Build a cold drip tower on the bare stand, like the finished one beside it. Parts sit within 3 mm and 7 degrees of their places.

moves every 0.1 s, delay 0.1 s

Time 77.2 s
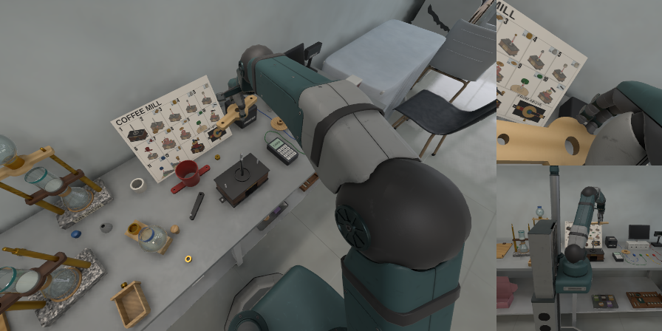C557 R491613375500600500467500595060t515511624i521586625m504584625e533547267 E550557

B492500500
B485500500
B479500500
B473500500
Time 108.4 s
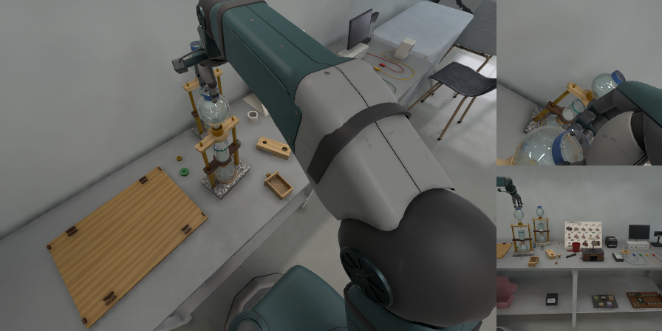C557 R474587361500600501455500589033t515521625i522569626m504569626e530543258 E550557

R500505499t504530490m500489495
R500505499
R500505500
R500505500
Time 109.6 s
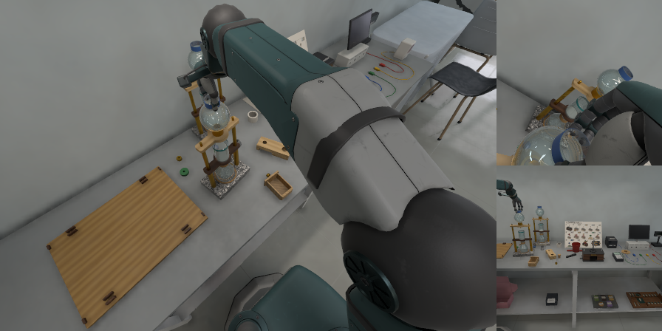C557 R474593361501600501454499589033t516521624i522569626m504569625e530542257 E550557

Rt502528492i498480494m501490497
Rt501514498i499490498m500495499
R500500500t500499500i501500500m499500500
R500501500t500498500i501502500m500502500
Rt500497500i500505500m500505500
Rt500491499i499513499m501511499
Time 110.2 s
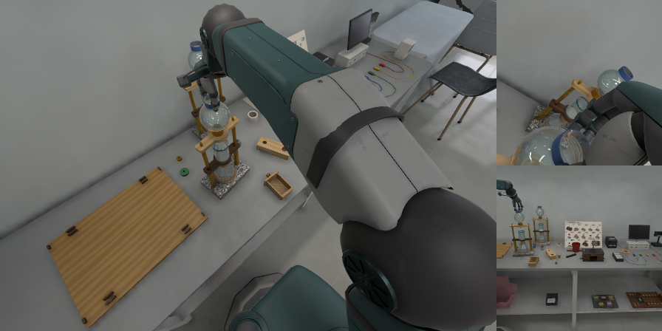C557 R474593361501600501454499589038t516518625i523571626m503570625e530543258 E550557

Rt500482499i499521499m501519500
Rt499486500i499516500m500516500
Rt499493500m500510500
Ri500501500
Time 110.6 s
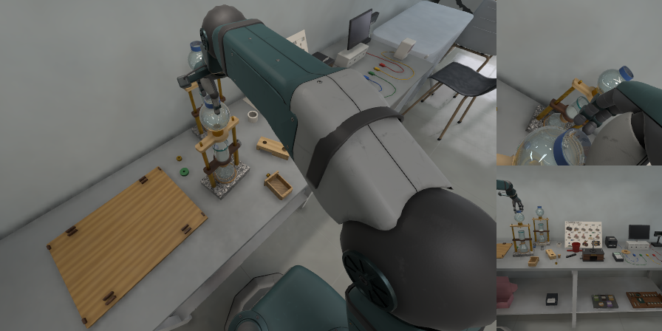C557 R474593361501600501454499589072t515503624i521591626m504589625e530543258 E550557

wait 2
R501499500
hold
R500498500
R500494500
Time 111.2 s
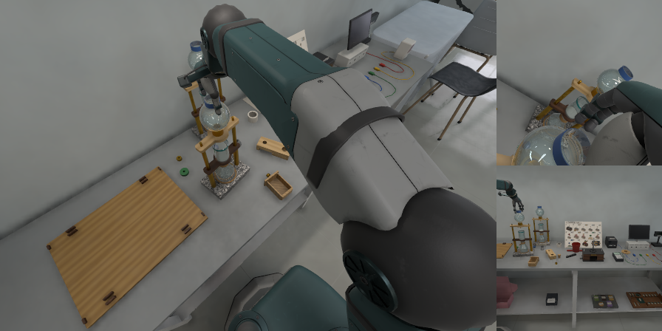C557 R474592362501600501454499589073t515503624i521591626m504591625e530543258 E550557

R500487499
R506480498
R514477495500502500500
R528481491500504500500
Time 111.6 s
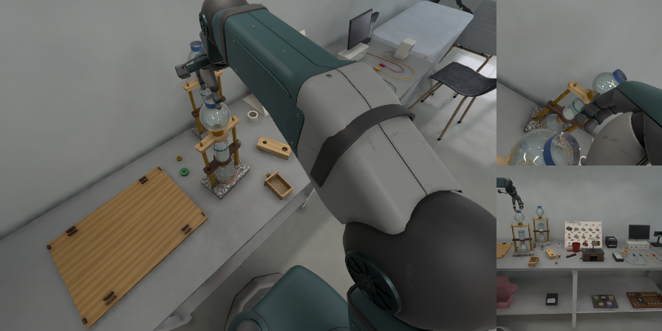C557 R477585361501600501455499589073t515503624i521591626m504591625e531542256 E550557

R543489487499506500500
R552494484499508500500
R555495484500509500500
R555495484500509500500
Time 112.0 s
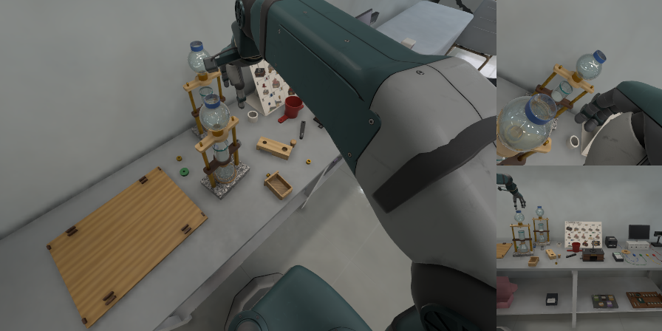C557 R496582354500600501465499594073t515503624i521591626m504591625e540535245 E550557

R555496484499510500500
R552496485499510500500
R548496486499509499500
R539497489499507499500
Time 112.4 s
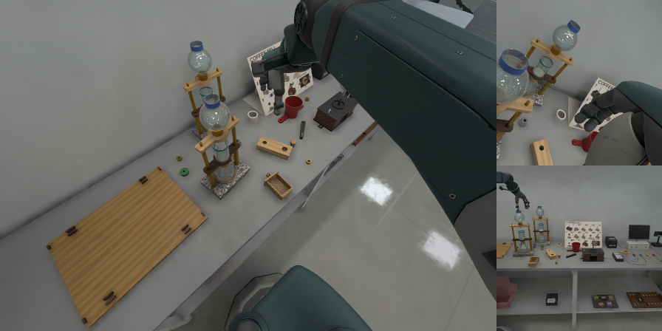C557 R517580348500600500479500598073t515503624i521591626m504591625e546532234 E550557

R528498493500505499500
R517499497500503500500
hold
R503500500
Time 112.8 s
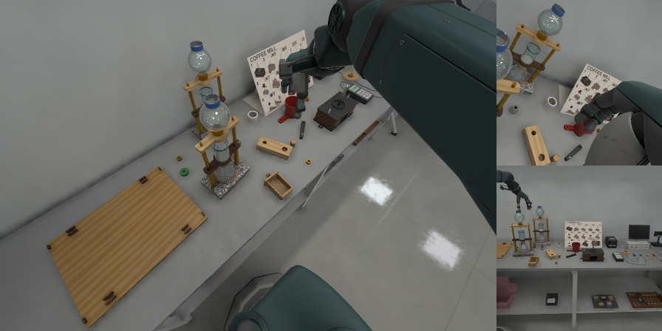C557 R525579346500600500484500599073t515503624i521591626m504591625e548531230 E550557

hold
hold
hold
hold
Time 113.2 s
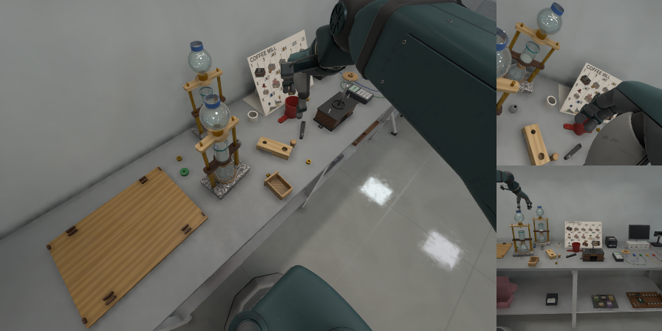C557 R525579346500600500484500599073t515503624i521591626m504591625e548531230 E550557

hold
hold
hold
hold
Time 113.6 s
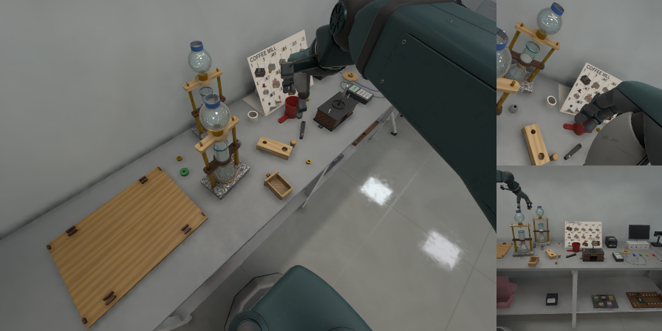C557 R525579346500600500484500599073t515503624i521591626m504591625e548531230 E550557

done
